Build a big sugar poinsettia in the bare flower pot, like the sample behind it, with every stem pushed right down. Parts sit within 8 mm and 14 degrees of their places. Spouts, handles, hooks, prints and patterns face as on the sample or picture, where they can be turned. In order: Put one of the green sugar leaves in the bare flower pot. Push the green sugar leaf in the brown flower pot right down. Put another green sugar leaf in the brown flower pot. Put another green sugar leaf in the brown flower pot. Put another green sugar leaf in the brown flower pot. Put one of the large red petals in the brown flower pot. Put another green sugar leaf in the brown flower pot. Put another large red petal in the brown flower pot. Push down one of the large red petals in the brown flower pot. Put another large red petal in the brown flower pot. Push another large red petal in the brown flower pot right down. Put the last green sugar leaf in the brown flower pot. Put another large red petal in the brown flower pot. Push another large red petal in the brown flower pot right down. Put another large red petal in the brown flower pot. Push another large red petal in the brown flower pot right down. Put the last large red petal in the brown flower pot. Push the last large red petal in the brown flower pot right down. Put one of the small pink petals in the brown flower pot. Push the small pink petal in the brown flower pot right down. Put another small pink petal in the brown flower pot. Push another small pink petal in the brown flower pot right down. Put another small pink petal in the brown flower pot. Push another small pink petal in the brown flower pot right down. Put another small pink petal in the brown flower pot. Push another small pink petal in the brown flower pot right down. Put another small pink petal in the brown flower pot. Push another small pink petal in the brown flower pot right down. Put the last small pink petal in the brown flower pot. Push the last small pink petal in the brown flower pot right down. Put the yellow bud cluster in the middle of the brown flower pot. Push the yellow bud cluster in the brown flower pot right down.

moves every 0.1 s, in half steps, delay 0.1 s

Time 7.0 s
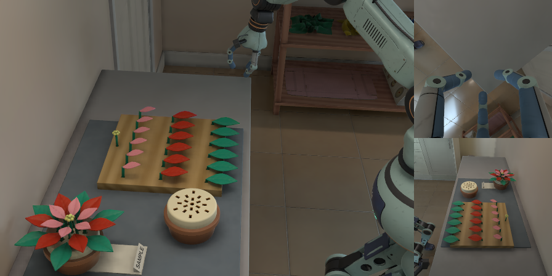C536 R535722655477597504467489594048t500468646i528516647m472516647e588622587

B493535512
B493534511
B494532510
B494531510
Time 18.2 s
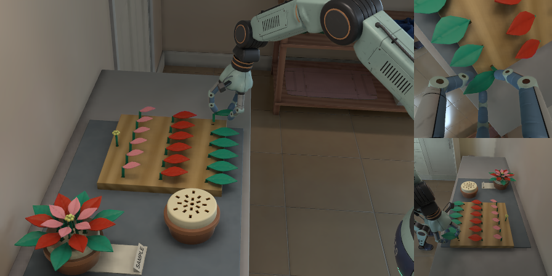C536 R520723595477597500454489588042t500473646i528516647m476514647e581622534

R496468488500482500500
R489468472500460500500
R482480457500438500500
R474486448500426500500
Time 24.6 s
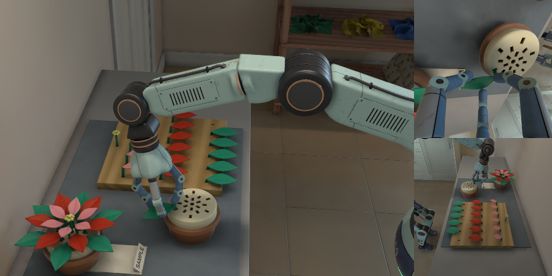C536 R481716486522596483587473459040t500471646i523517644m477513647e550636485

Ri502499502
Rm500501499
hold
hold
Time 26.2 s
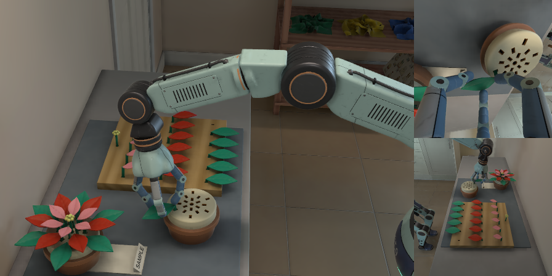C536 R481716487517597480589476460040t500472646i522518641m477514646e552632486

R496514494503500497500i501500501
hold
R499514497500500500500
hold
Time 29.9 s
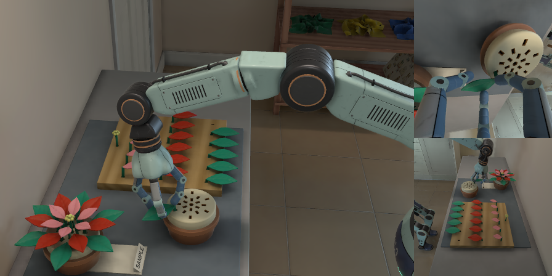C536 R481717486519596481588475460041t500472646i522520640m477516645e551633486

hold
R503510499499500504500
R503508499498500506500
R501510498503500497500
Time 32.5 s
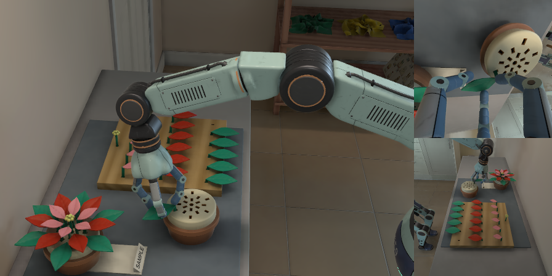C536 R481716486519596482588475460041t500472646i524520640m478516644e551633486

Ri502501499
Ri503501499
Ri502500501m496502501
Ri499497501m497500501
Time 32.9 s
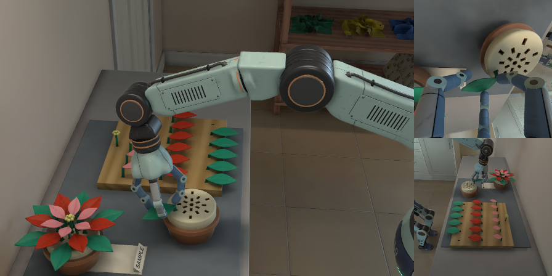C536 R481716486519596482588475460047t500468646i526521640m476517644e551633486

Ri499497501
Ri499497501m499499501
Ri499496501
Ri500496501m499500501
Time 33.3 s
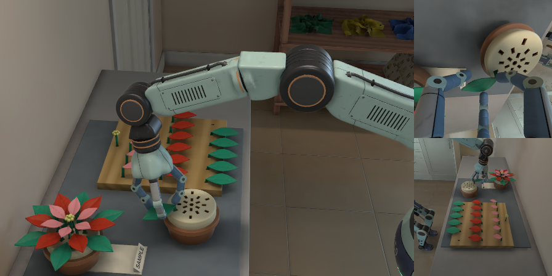C536 R481716486519596482588475460049t500468646i527519641m473517645e551633486

Ri499496501
hold
Ri498499501m500499501
Ri500501502
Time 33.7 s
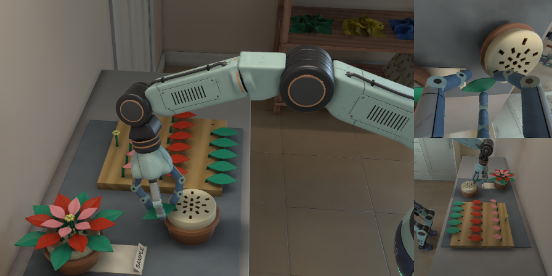C536 R481716486519596482588475460047t500468646i526515643m473517646e551633486

R500496500i500502502
R500490500i499502502
R500490500i500502502
R500492500i501501501
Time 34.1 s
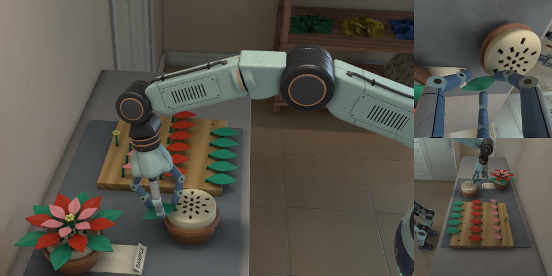C536 R481715486519597482588475460048t500468646i526517645m473517646e552633486

Ri502500501
Ri501499501
hold
hold
R498500493514504503500
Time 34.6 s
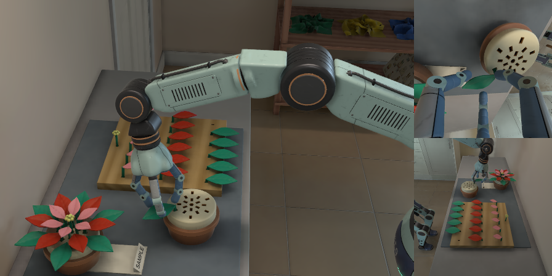C536 R481714486519596482588475460048t500468646i528517647m473517646e552632486

R497500486530508505500
R496498482537510505500
R495502483535510504500
R496504492522506504500
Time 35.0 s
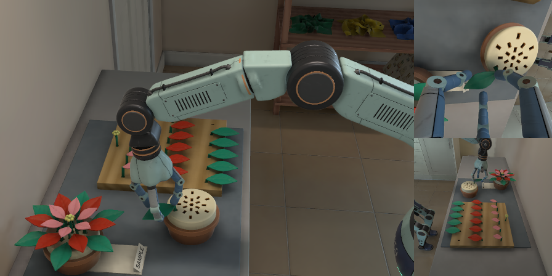C536 R480714484515599501586487451048t500468646i528516647m473517646e553628480

R499508497
R503506503
R505506504i500499500
R504506506i502500501
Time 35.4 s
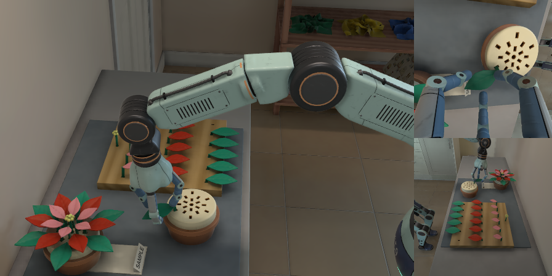C536 R480715484514599507585492448047t500468646i526516646m473517646e553627477

R504506506i503501501
R502506505i505501502
R501504503i505502502
R501504503i505502502
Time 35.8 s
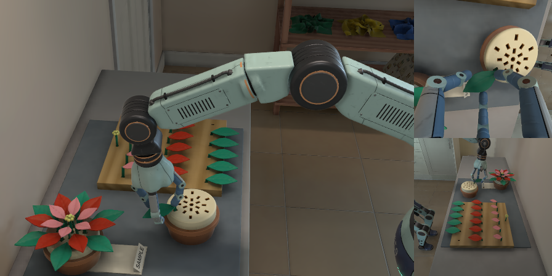C536 R480716485514599507585492448049t500468646i529516647m473517646e553626477

Ri501501500
Ri498500499
Ri495499498
Ri493498497
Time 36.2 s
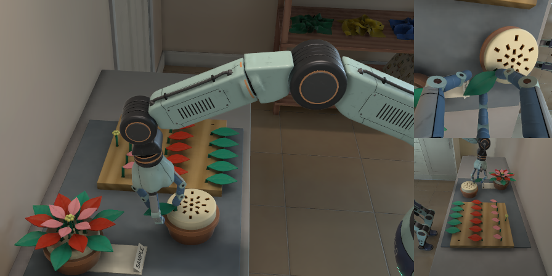C536 R481716485514599507585492448050t500468646i530517647m473517646e554626477

Ri493498497
R500506500i494497498
R499510497i495497499
R497510497i496497501
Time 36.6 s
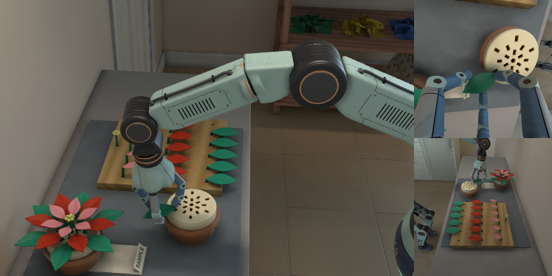C536 R481717485514599507585492448048t500468646i526516645m473517646e553626477

R495508496i497496501
R496508499i496496501
R500506500
R500506500
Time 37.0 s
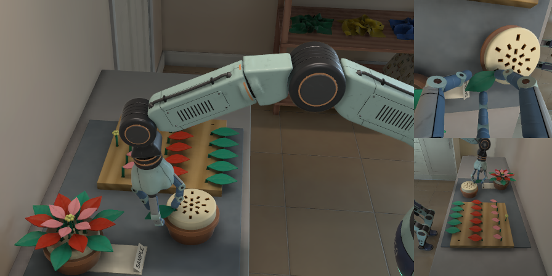C536 R480717485514599507585491448048t500468646i528516647m473517646e553627477

R496508499
R498508499
R500508500i497497499
hold
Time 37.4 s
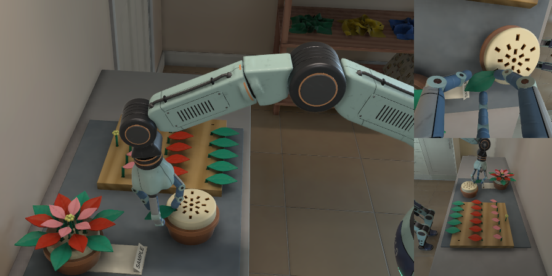C536 R481718485515599508585491448048t500468646i527515647m473517646e553627477

R498508499i497497500
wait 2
R498502499t500499500i501501499m499500500
R498498499
R498494499
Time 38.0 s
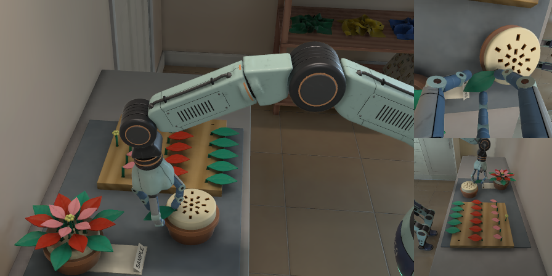C536 R481718485514599507585491448049t500468646i528516647m472516646e553627477

R499490502i500501499
R501476504500504500500
R505462510500512500500
R514470533500536500500
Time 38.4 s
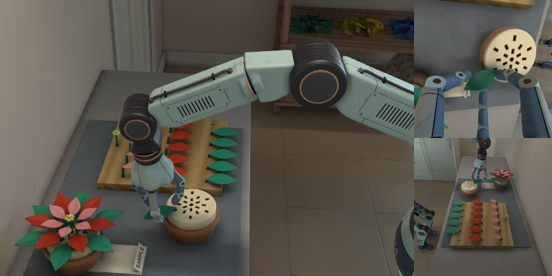C536 R480714485514599507584492446050t500467646i529517646m472517646e554626477

R524486558501562498500i500499500
R529498572501576498500
R532502576501580498500
R534508576499582497500
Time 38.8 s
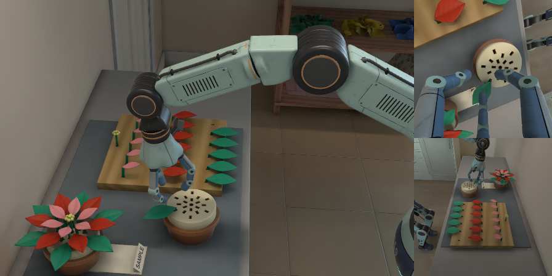C536 R486711498516599500551492414050t500467646i529516646m472517646e556622484

R534510576498582499500
R534510576498582499500
R534510576499580497500
R532510576499580497500
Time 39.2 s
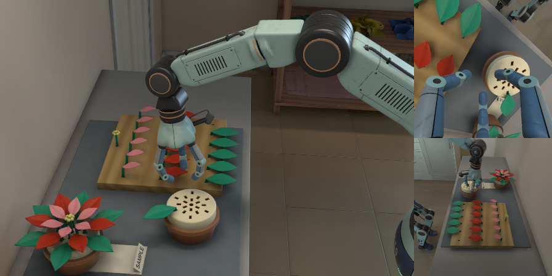C536 R493713514514598489491490401050t500467646i529516646m472517646e560619495

R532510576501580498500
R535510574499582497500
R535510574498580499500
R534510576500580500500
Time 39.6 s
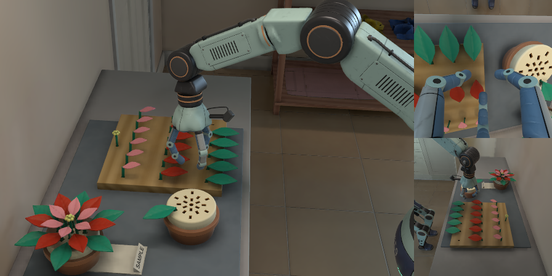C536 R499715530507598481436490424050t500467646i529516646m472517646e564618505

R535510574500580500500
R535510572498582499500
R535510574497582501500
R533510574499580502500
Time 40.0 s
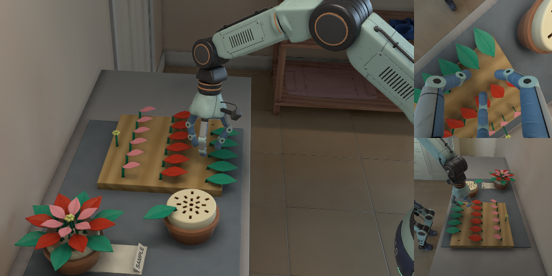C536 R506718546495598480404490475050t500467646i529516646m472517646e570615513

R535510572500580500500
R535510572500582500500
R533510574499582502500
R534510572499580502500
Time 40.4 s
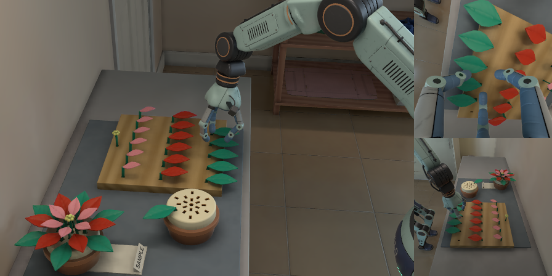C536 R513720563483598486407489536050t500467646i529516646m472517646e576613520

R532508569499578502500
R530508564499572502500
R525510554500562500500
R519512541500546500500
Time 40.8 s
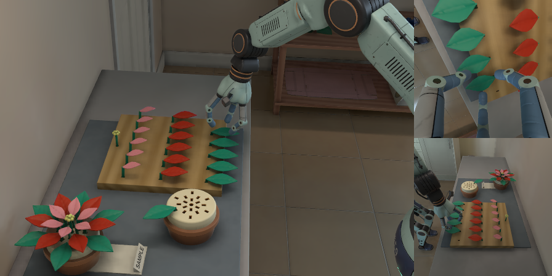C536 R519722578477597497441489580050t500467646i529516646m472517646e580613525

R510514525502530501500
R504508512502514501500
hold
R500500500
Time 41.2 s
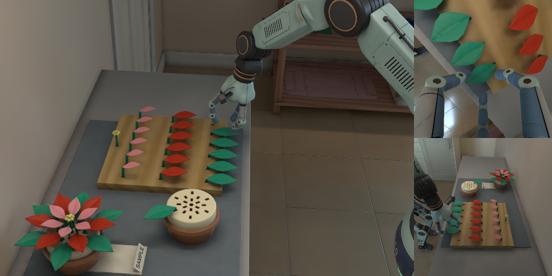C536 R521724583477597501457489590050t500467646i529516646m472517646e581614527

hold
R500502500
R501510498500496500500
R499520496500494500500
R499524497500494500500
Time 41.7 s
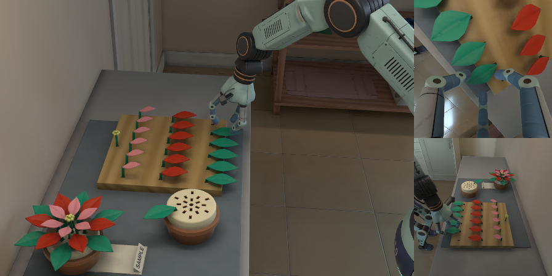C536 R521726582477597501455488589050t500467646i529516646m472517646e581614527

R498524499
R496518499
R494512500
R491506501
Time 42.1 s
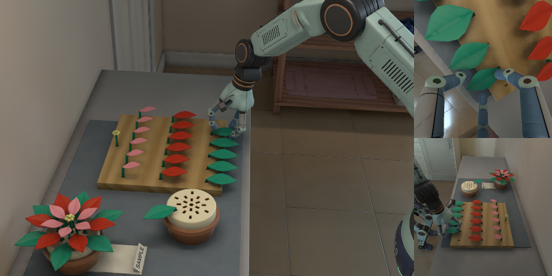C536 R520730582477597501454488588050t500467646i529516646m472517646e579617528

R489502500
hold
hold
hold
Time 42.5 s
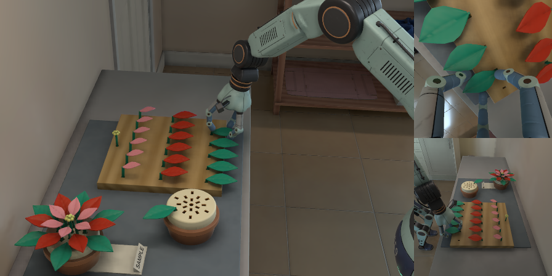C536 R519731582477597501454488588050t500467646i529516646m472517646e578619528

Rt500504500i499500500m502499500
hold
hold
Rm502499500
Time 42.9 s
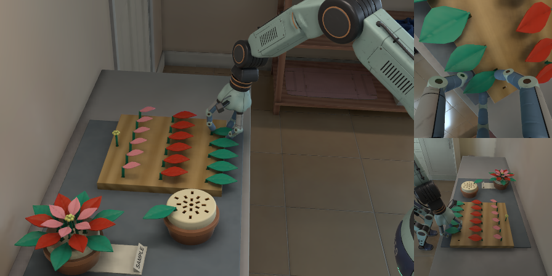C536 R519730582477597501454488588046t500470646i528516646m473516646e578619528

Rt500502500m502498500
Rt500503500
hold
Rt500503500m501498500
hold
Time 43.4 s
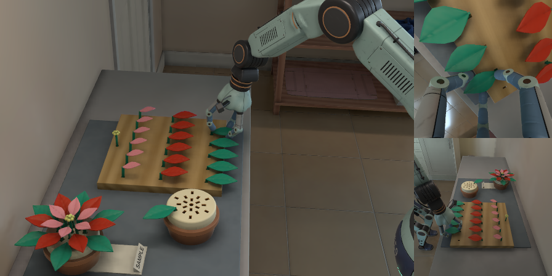C536 R519730582477597501454488588045t500472647i528516646m474515647e578619528

hold
Rt500501499
hold
hold
R497498501499500497500
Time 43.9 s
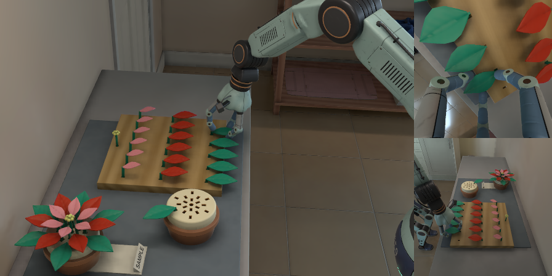C536 R519730582477597501454488588045t500472647i528516646m474515647e578619528

R497496501
R500494500
R503490499
R503482499t500499500m503498499
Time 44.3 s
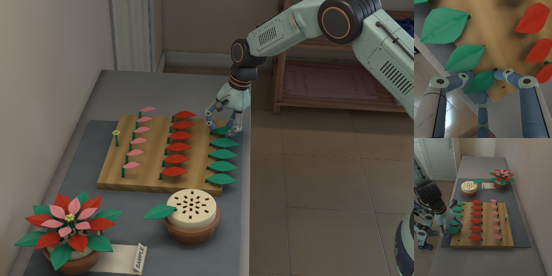C536 R519730582478598500454489588044t500472647i528516646m474515647e578619528

R503472499
R500454494m504499499
R499442480501496498500m503499500
R493448442500488500500t500502500
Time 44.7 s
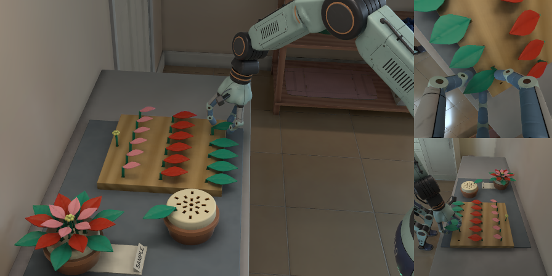C536 R519723582478598500454489588044t500471647i528516646m475514647e580615526

R491464403500480500500t500503500
R490474386500478500500m501498500
R492478382500478500500t500501500m500499500
R491478380498476499500t500499500
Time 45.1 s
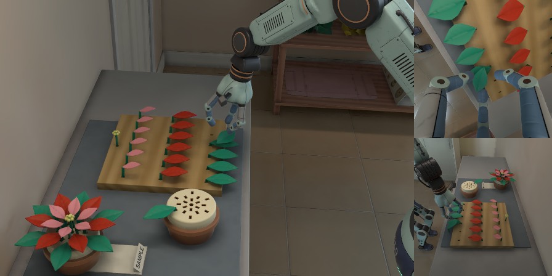C536 R518715564478597498443488581041t500473647i528516646m478513647e582603515

R490478381498476499500
R490478381498478499500
R489478383498478499500
R487478383498476499500
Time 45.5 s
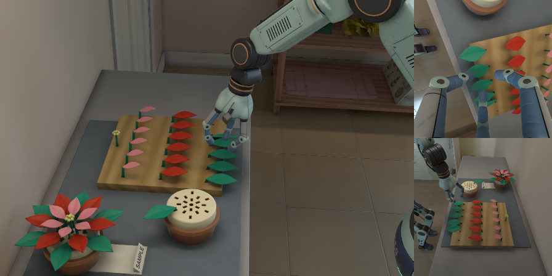C536 R516710537478597495430488571042t500472647i528516646m478513647e584594502

R488480385498476499500
R489488396498480499500
R492500412499484502500
R495512438499488502500
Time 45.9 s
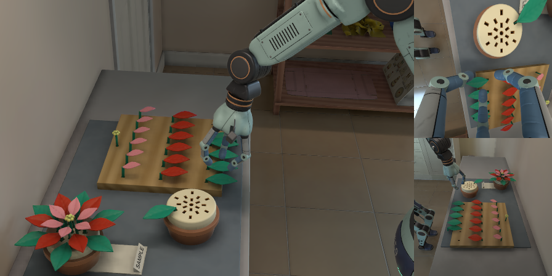C536 R515706513480598491419489558042t500472647i528516646m478513647e587589491

R496518464498492499500
R497512486
R499504496
hold
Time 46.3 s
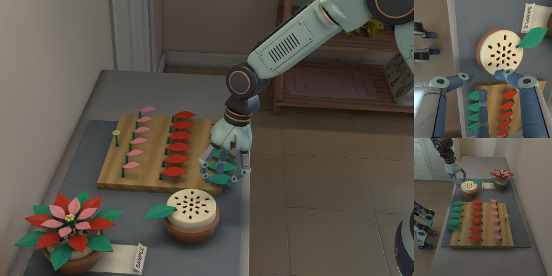C536 R514709503480598489416489553042t500472647i528516646m478513647e586589488

hold
R499500502 B499500500
B491501500
B477503500
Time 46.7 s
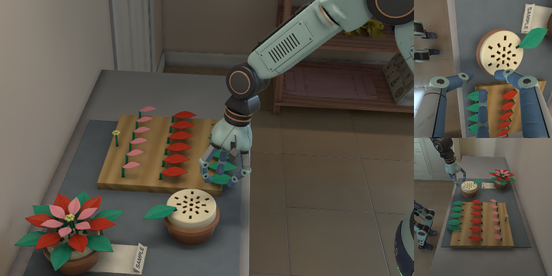C536 R514709503480597489416489553042t500472647i528516646m478513647e586589488

B465505500
B464506499
B474504499
B489502500
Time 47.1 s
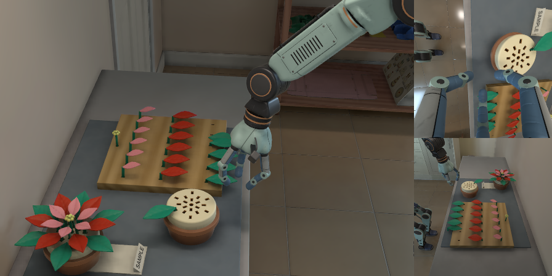C536 R527708501480597489416489553042t500472647i528516646m478513647e598589486

hold
hold
hold
hold
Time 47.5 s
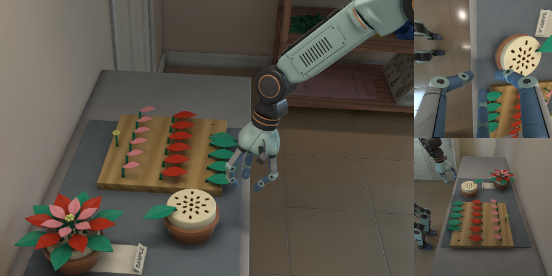C536 R529709500480597489416489553042t500472647i528516646m478513647e601589485

hold
hold
R500504511504494501500
R503506527505486504500
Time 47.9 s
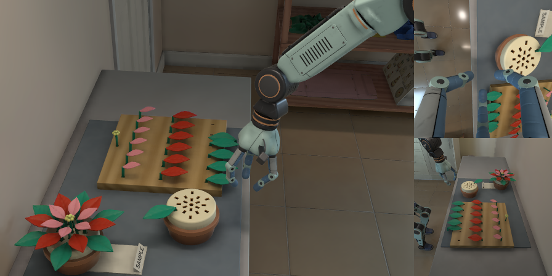C536 R529709500480597489416489553042t500472647i528516646m478513647e601589485

R503510546510476508500
R504514559514468509500
R505516568516464508500
R506518572518462509500
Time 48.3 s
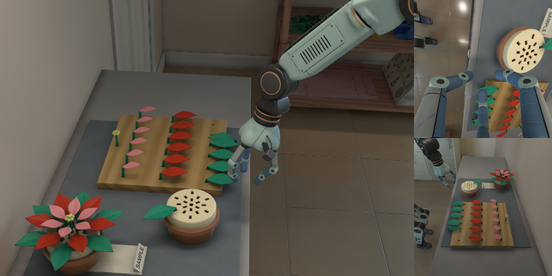C536 R529711509477597492409481537042t500472647i528516646m478513647e600590488

R506518572520462509500
R506516572520462509500
R506518572520460509500
R506518572521462508500
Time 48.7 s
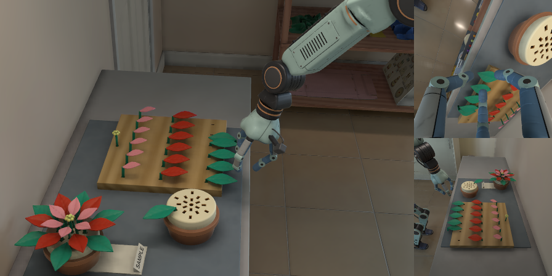C536 R530714525471596498404472507042t500472647i528516646m478513647e599593494

R508518573523462506500
R506516572523462506500
R506518572523462506500
R506518572523462506500
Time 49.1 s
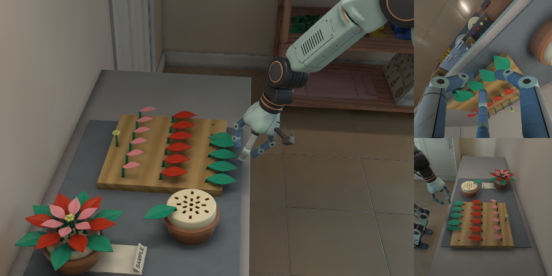C536 R531718541466594503409468474042t500472647i528516646m478513647e598597502

R506518572524462504500
R506518572524464504500
R506518572525464503500
R506518570525464503500
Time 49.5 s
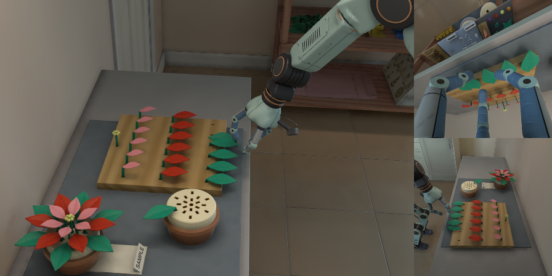C536 R531722557460591509422471445042t500472647i528516646m478513647e598601510

R505514563523468502500
R504512553520474503500
R503510537515480501500
R502506524511488500500
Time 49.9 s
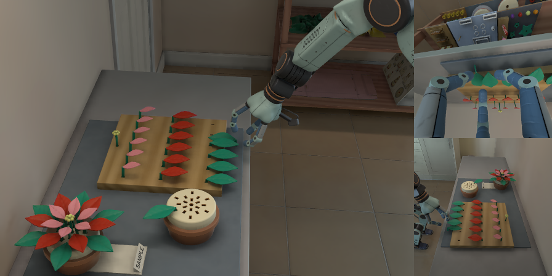C536 R532725571455588513438480424042t500472647i528516646m478513647e597607517

R502502513506494500500
hold
hold
hold
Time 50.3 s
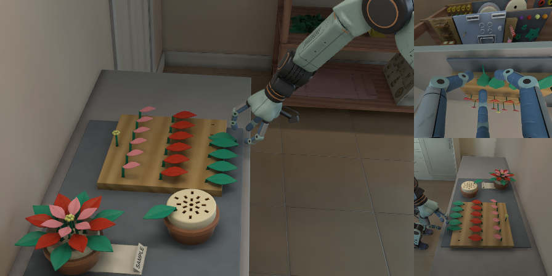C536 R532726575454588515443484420042t500472647i528516646m478513647e598608519

hold
Rt500509500i494496501m495503500
Rt500509501i494497502
Rt500509501i494497502
Rt500508500i494497501
Rt500506499i493496500
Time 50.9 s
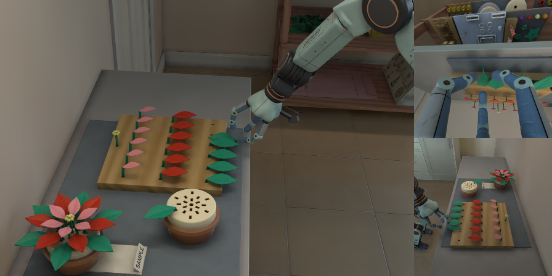C536 R532726575454588515443484420035t500481648i523513648m473515647e598608519

Ri492495499
Ri492495498
hold
hold
